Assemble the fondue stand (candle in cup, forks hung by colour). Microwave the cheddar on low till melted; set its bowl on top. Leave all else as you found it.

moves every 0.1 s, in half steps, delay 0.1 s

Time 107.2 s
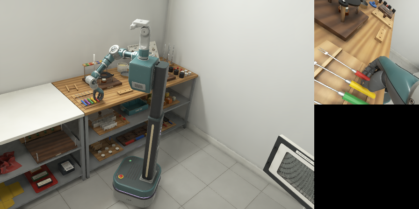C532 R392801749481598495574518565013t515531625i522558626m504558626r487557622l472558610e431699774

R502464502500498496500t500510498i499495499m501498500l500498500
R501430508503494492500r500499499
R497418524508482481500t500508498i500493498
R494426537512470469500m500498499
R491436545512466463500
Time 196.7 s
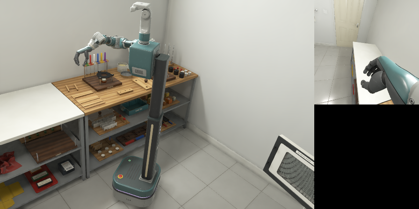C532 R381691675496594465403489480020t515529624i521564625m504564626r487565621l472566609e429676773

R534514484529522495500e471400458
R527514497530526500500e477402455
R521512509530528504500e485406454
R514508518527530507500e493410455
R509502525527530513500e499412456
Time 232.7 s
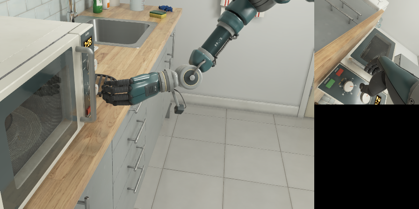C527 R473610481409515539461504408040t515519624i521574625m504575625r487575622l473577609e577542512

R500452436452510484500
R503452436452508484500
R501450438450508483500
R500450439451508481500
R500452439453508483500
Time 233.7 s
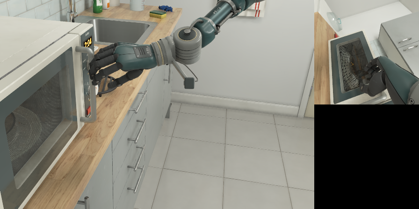C527 R472589449428568513439447441040t515519624i521574625m504575625r487575622l473577609e575536513

R460482484454508484500
R458492501464508488500
R477496503
R497496500496500499500
hold
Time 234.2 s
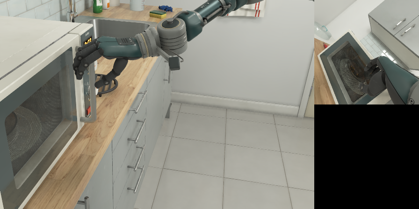C527 R465586446436577495431440461040t515519624i521574625m504575625r487575622l473577609e571538511

hold
hold
hold
hold
hold
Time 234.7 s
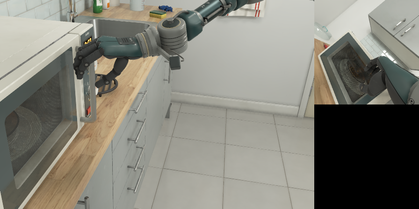C527 R465586446436577495431440461040t515519624i521574625m504575625r487575622l473577609e571538511

hold
hold
hold
hold
hold
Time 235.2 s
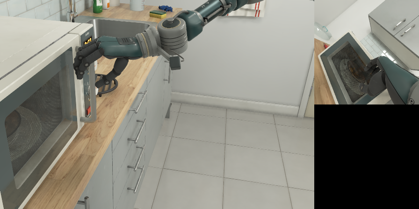C527 R465586446436577495431440460040t515519624i521574625m504575625r487575622l473577609e571538511

hold
hold
hold
hold
hold
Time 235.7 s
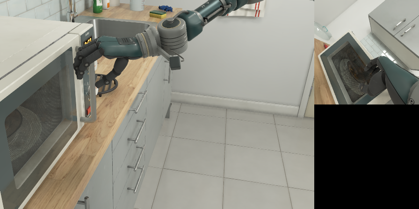C527 R465586446436577495431440460040t515519624i521574625m504575625r487575622l473577609e571538511

hold
hold
hold
hold
hold
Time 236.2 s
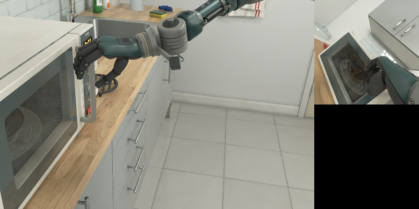C527 R465586446436577495431440460040t515519624i521574625m504575625r487575622l473577609e571538511

hold
hold
hold
hold
hold
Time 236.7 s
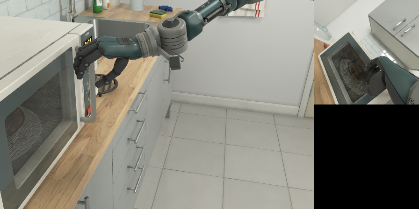C527 R465586446436577495431440460040t515519624i521574625m504575625r487575622l473577609e571538511

hold
hold
hold
hold
hold
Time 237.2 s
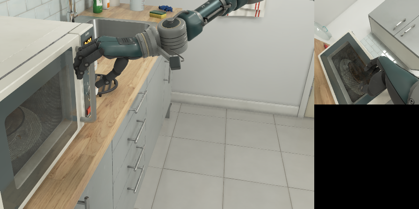C527 R465586446436577495431440460040t515519624i521574625m504575625r487575622l473577609e571538511

hold
hold
hold
hold
hold
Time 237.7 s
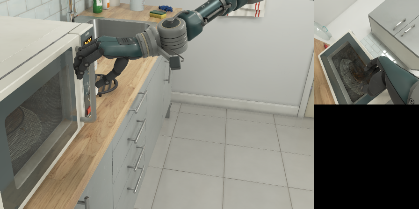C527 R465586446436577495431440460040t515519624i521574625m504575625r487575622l473577609e571538511

hold
hold
hold
hold
hold
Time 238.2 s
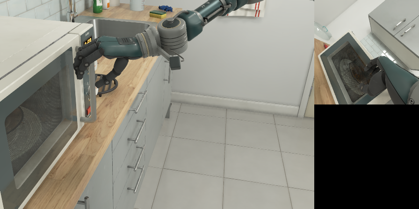C527 R465586446436577495431440460040t515519624i521574625m504575625r487575622l473577609e571538511

hold
hold
hold
hold
hold
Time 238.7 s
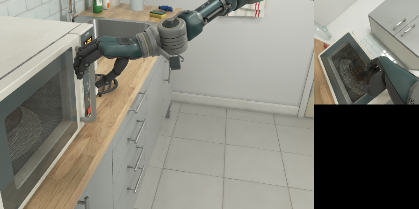C527 R465586446436577495431440460040t515519624i521574625m504575625r487575622l473577609e571538511

hold
hold
hold
hold
hold
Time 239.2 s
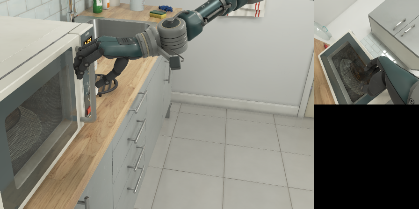C527 R465586446436577495431440460040t515519624i521574625m504575625r487575622l473577609e571538511

hold
hold
hold
hold
hold
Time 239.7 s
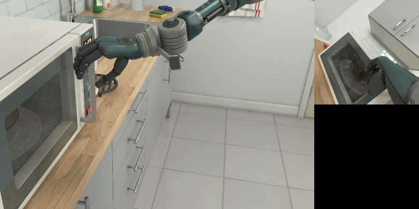C527 R465586446436577495431440460040t515519624i521574625m504575625r487575622l473577609e571538511

hold
hold
hold
hold
hold
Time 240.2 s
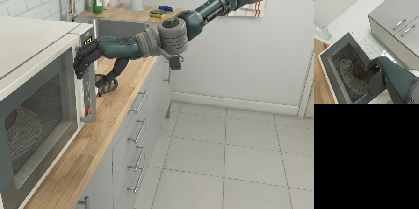C527 R465586446436577495431440460040t515519624i521574625m504575625r487575622l473577609e571538511

hold
hold
hold
hold
hold
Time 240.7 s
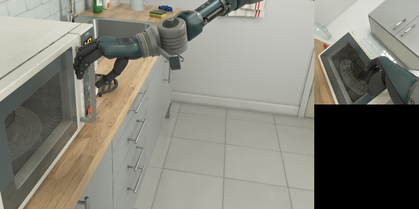C527 R465586446436577495431440460040t515519624i521574625m504575625r487575622l473577609e571538511

hold
hold
hold
hold
hold
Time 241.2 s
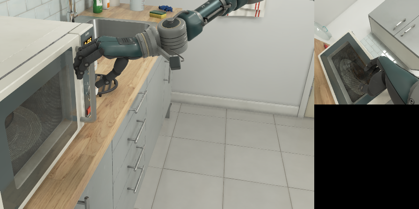C527 R465586446436577495431440460040t515519624i521574625m504575625r487575622l473577609e571538511

hold
hold
hold
hold
hold
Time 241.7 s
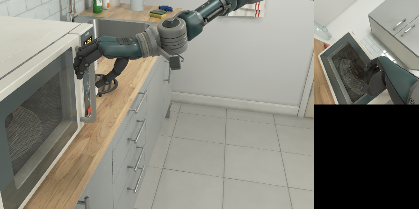C527 R465586446436577495431440460040t515519624i521574625m504575625r487575622l473577609e571538511

hold
hold
hold
hold
hold
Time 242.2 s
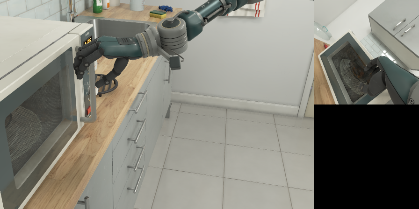C527 R465586446436577495431440460040t515519624i521574625m504575625r487575622l473577609e571538511

hold
hold
hold
hold
hold
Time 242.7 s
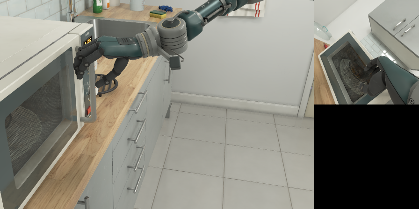C527 R465586446436577495431440460040t515519624i521574625m504575625r487575622l473577609e571538511

hold
hold
hold
hold
hold
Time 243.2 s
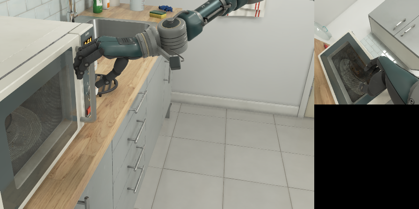C527 R465586446436577495431440460040t515519624i521574625m504575625r487575622l473577609e571538511

hold
hold
hold
hold
hold
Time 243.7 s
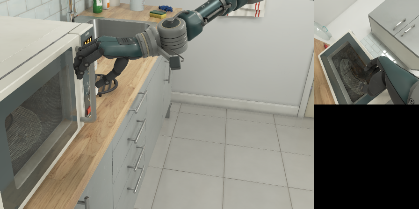C527 R465586446436577495431440460040t515519624i521574625m504575625r487575622l473577609e571538511

hold
hold
hold
hold
hold
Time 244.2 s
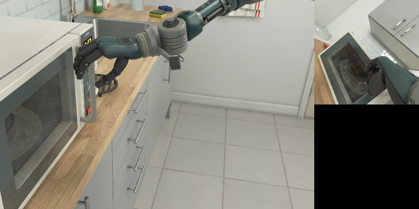C527 R465586446436577495431440460040t515519624i521574625m504575625r487575622l473577609e571538511

hold
hold
hold
hold
hold
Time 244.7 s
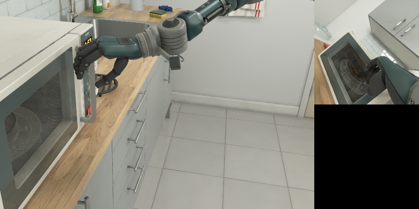C527 R465586446436577495431440460040t515519624i521574625m504575625r487575622l473577609e571538511

hold
hold
hold
hold
hold
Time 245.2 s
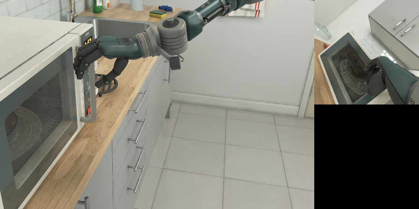C527 R465586446436577495431440460040t515519624i521574625m504575625r487575622l473577609e571538511

hold
hold
hold
hold
hold
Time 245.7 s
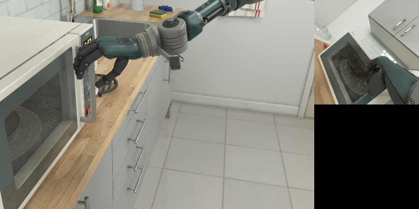C527 R465586446436577495431440460040t515519624i521574625m504575625r487575622l473577609e571538511

hold
hold
hold
hold
hold
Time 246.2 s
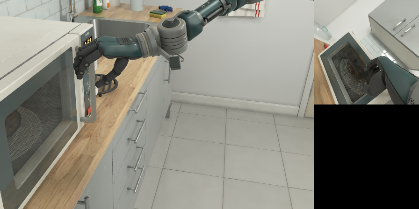C527 R465586446436577495431440460040t515519624i521574625m504575625r487575622l473577609e571538511

hold
hold
hold
hold
hold
